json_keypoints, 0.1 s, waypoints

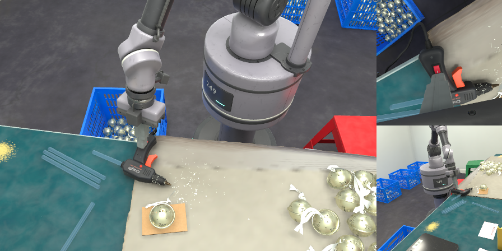R 484 64 53, 19 10 -98, -48 88 0, 0. Camera 646 492 744, -35 -47 -81, -80 60 0
{"arm": {"points": [461.9, 52.2, 170.5, 489.0, 55.4, 53.2, 479.5, 72.9, 53.2]}}

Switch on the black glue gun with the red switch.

{"arm": {"points": [461.6, 52.7, 162.8, 489.0, 55.6, 45.5, 479.5, 73.2, 45.5]}}
